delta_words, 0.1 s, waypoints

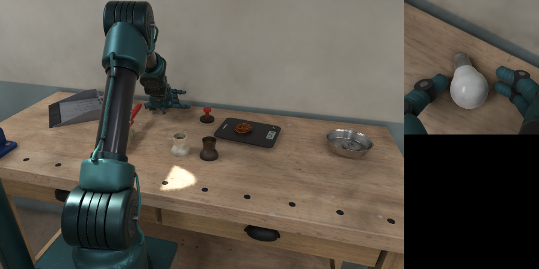R -166 543 1247, -1 65 76, 97 -18 18, 60, tips 0 -40 137, 35 101 130, 12 38 139, -12 38 138, -35 103 129. Camera 562, 0 48 88, 100 0 0

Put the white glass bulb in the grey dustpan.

R right 1 down 1 tipaway 0 open 1t500500500i500501499m500500500r500500500l500500500
